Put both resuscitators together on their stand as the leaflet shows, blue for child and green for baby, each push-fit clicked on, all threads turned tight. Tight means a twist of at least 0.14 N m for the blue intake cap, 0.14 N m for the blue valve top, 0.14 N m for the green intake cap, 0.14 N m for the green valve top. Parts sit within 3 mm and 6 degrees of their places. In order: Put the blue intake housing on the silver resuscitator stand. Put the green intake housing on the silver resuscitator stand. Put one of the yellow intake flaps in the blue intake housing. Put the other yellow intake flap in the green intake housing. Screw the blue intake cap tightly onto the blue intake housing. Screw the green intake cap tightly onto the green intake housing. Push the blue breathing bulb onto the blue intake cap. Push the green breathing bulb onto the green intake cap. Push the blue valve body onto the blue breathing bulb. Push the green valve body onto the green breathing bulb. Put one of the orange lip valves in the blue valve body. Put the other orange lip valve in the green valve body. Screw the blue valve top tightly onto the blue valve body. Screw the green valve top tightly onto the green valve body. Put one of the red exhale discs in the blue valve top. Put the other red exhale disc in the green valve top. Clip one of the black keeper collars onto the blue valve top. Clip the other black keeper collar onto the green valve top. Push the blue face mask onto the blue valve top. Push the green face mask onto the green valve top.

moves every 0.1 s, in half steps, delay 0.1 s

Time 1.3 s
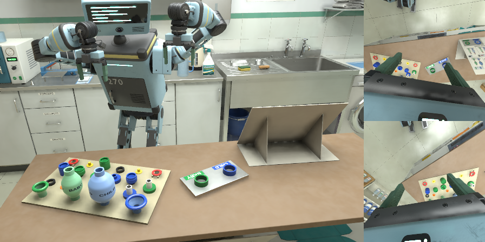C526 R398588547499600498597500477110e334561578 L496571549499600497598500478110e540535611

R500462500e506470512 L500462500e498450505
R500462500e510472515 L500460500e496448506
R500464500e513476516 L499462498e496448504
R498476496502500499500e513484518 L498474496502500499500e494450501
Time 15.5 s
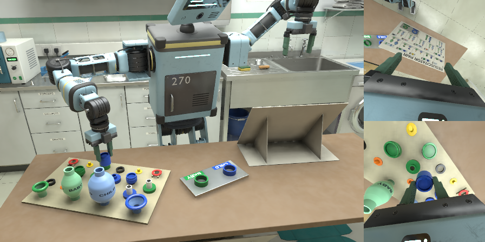C526 R428650477499600500568501573042e374574523 L622561541500600499595500531110e626519617

R615508507e562494419
R617506506e571494419
R616506504e579496422
R617508506e586500425
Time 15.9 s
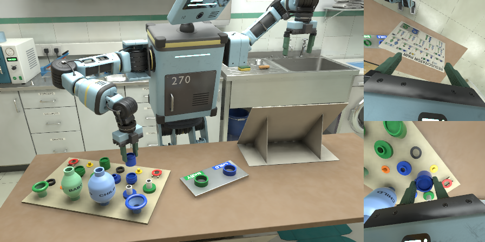C526 R453652478499600500568501573042e389573505 L622561541500600500595500531110e626519617

R616504504e592502433
R617506506e595504441
R617504506e602506449
R615504507e605508456
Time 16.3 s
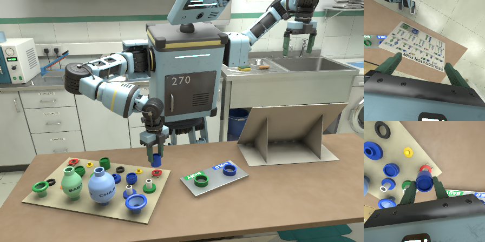C526 R476653478499600500568501573042e405574494 L622561541500600499595500531110e626519617

R617502506e607508464
R616504504e610508474
R616502504e610508483
R617500506e611510489
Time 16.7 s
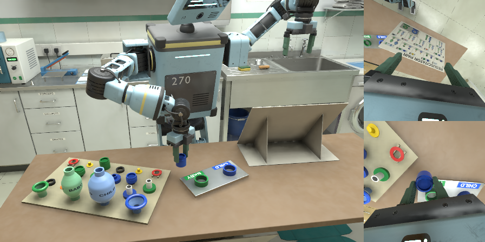C526 R504654479499600500568501573042e435576485 L622561541500600499595500531110e626519617

R615502507e610514496
R617502506e611514507
R615500505e608512515
R602506507e600514521
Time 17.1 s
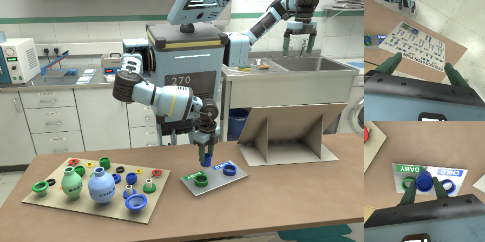C526 R526654480499600500568501573042e453578485 L622561541500600500595500531110e626519617

R588512505
R564512502
R541518502
R520514499
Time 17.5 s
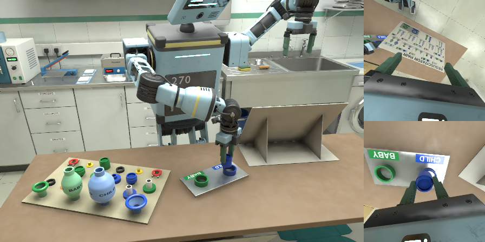C526 R545656481499600500568501573042e472582490 L622561541500600499595500531110e626519617

R506508499
hold
R500502500
hold
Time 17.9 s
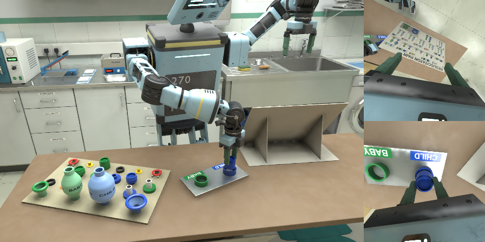C526 R548658481500600500568501573042e475583491 L622561541500600499595500531110e626519617

hold
R500502500
R499504498
R499508498
R499510498
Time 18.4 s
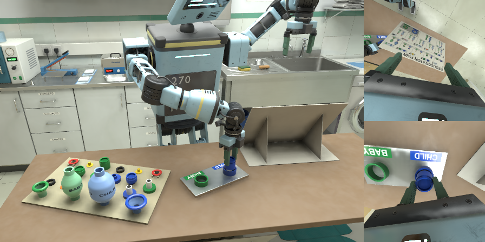C526 R548659480500600500568501573042e475584491 L622561541500600499595500531110e626519617

R500510500
R500510500
R500510500
R500510500
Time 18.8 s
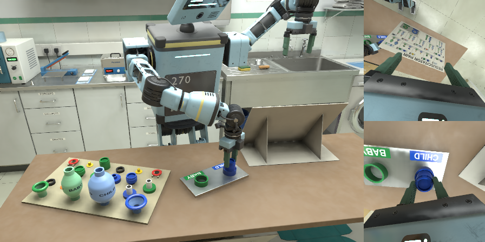C526 R548661480499600499568501573042e475585491 L622561541500600499595500531110e626519617

R500510500
R500512500
R500512500
R500510500
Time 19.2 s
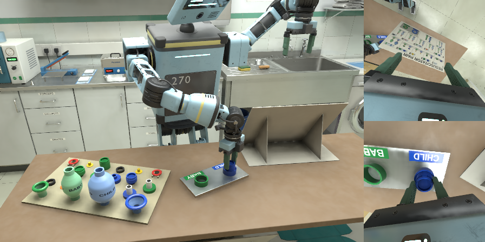C526 R548664480499600500568501573042e476587492 L622561541500600499595500531110e626519617

R500508500
R500508500
hold
hold
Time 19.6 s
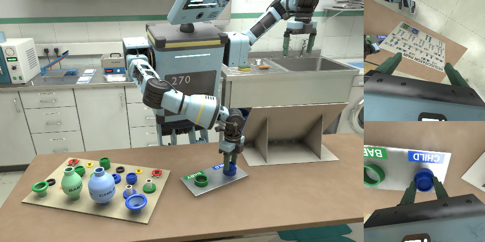C526 R548665480499600499568501573042e476588492 L622561542500600499595500531110e626519617

hold
R500502500500500500516
hold
R500500500
hold
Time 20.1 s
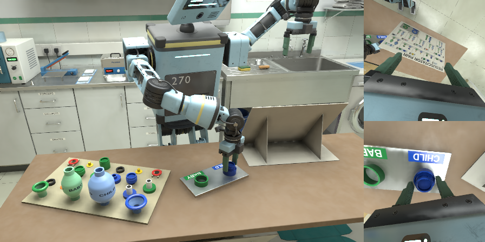C526 R548665480499600499568501573058e476588492 L622562541500600500595500531110e626519617

hold
hold
hold
hold
R498478501
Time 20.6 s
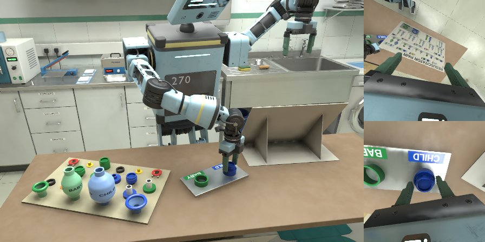C526 R548665480499600499568501573058e476588492 L622561541500600499595500531110e626519617

R494456501e488468490
R471454501
R442468505
R409482506
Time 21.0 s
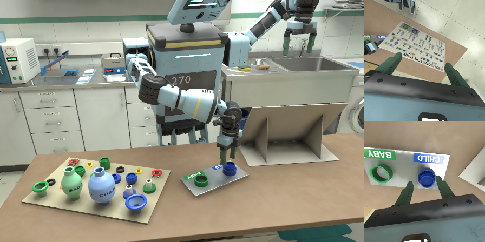C526 R542657481499600499568501573058e468582488 L622562542500600499595500531110e626519617

R385490507e388478474
R372496509e378478481
R371496511e377482491
R369498512e373486501
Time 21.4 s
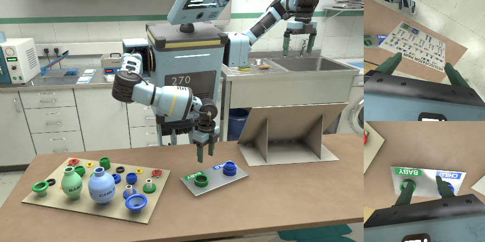C526 R516655483500600499568501573058e443577484 L622562541500600499595500531110e626519617

R370498509e374488512
R368498509e373488524
R368500509e373490537
R370500509e376492547
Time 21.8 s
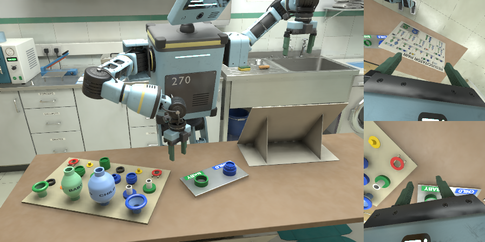C526 R488655486500600499568501573058e415575490 L622561541500600499595500531110e626519617

R369500510e376494560
R369502510e380500572
R369498508e384498585
R369504510e391502595
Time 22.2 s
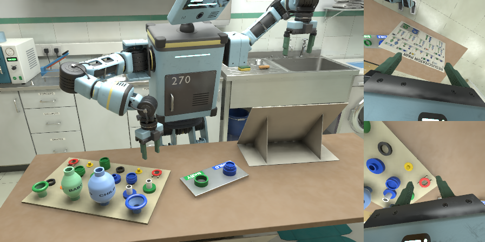C526 R459655488500600499568500573058e389574506 L622561541500600499595500531110e626519617

R371502511
R373502510
R374502508
R387504508
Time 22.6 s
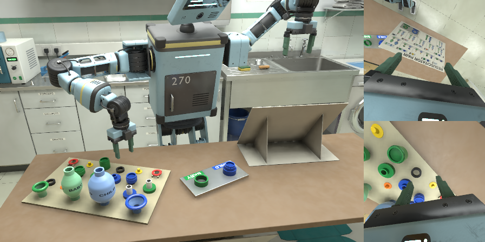C526 R432655491500600499568500573058e370576530 L622561542500600499595500531110e626519617

R405506508
R431510506
R456514502500500500500
R478514500
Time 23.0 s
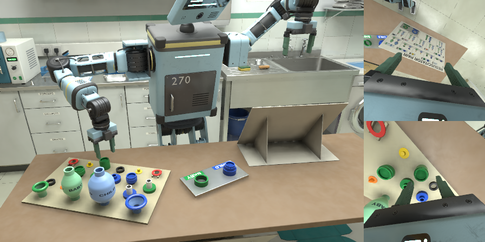C526 R417657492500600500568500573058e365577542 L622561542500600499595500531110e626519617

R491508500
R498504501
hold
hold
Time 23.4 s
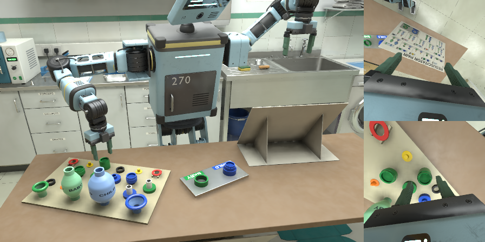C526 R415658492500600500568500573058e364577544 L622561541500600499595500531110e626519617

hold
R502516499
R502532499
R502536499
R502530499
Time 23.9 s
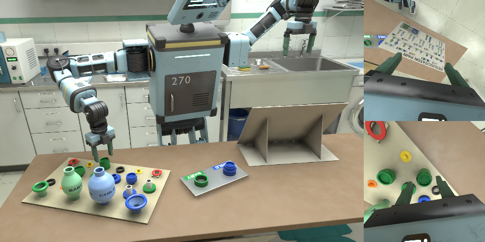C526 R415663492500600500568500573058e365577542 L622561541500600499595500531110e626519617

R500520500
R500508500
R500502500
hold
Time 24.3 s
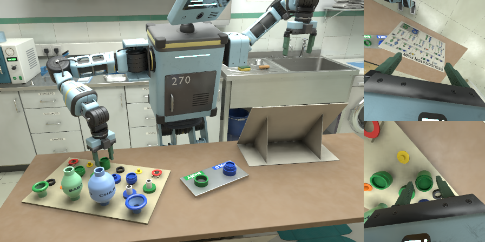C526 R415666492500600500568500573058e365577540 L622561541500600499595500531110e626519617

hold
R500500500500500500460
R500500500500500500460
R500500500500500500460
R500500500500500500460
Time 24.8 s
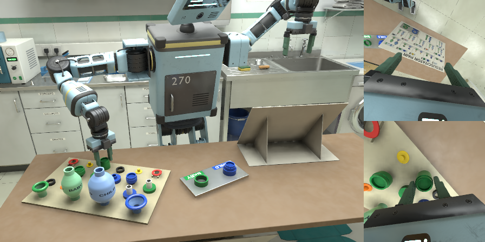C526 R415666492500600500568500573042e365577540 L622561541500600499595500531110e626519617

R500500500500500500490
R500500500500500500490
R500500500500500500490
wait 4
R504480500
R512460496
R538458490
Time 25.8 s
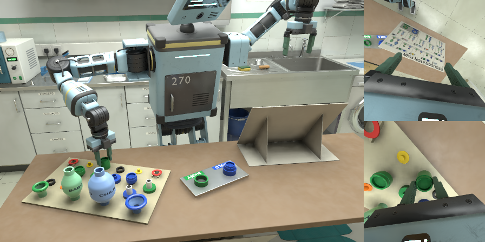C526 R416664492500600500568500573042e365577541 L622561541500600500595500531110e626519617

R565468483
R588480475
R604486470e552488400
R609492472
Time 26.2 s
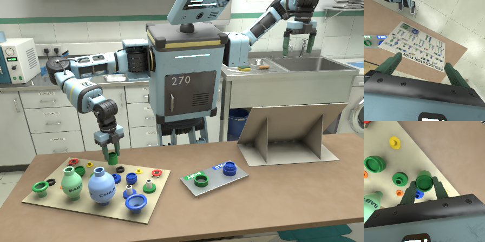C526 R428658489500600499568501573042e369577531 L622561542500600499595500531110e626519617

R608490470
R609494472
R609494472
R608494470e590492425
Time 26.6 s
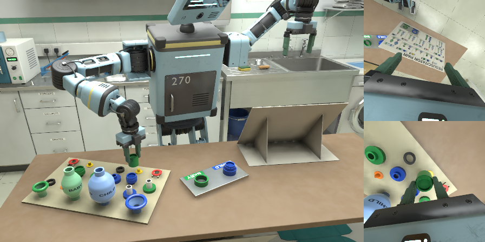C526 R454656481500600500568500573042e390574505 L622561541500600500595500531110e626519617

R606494471e595492434
R609494472e596496442
R607494473e598500450
R609496472e602502458
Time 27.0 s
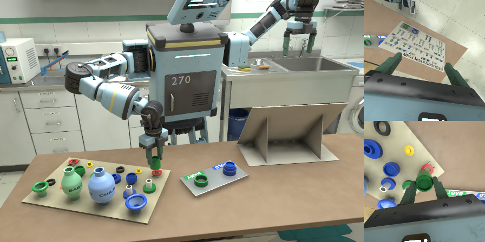C526 R478655475500600500568500573042e411573491 L622561541500600500595500531110e626519617

R610494469
R606498471
R605500472
R595504475
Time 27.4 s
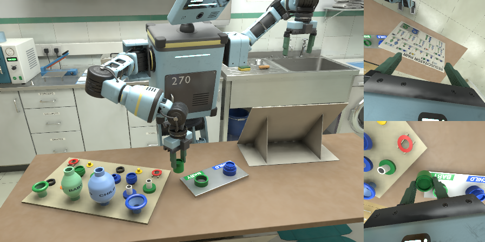C526 R498654469500600500568500573042e428574486 L622561541500600500595500531110e626519617

R580506477
R555514485e560508499
R536518491
R517514494
